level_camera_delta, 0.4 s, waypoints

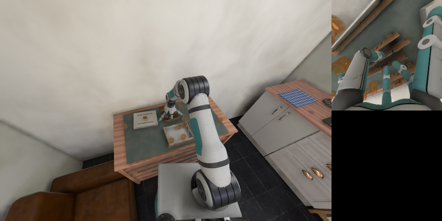R 37 829 627, -2 100 7, -29 -7 95, 29, tips 0 -22 145, 110 -36 131, 13 18 146, -13 18 146, -112 -36 130. Base. Camera 899, 0 77 64, 100 0 0

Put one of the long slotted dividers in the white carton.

R500500500500500500486t500508497i495501504m495493497r505493497l505502504 B500500500
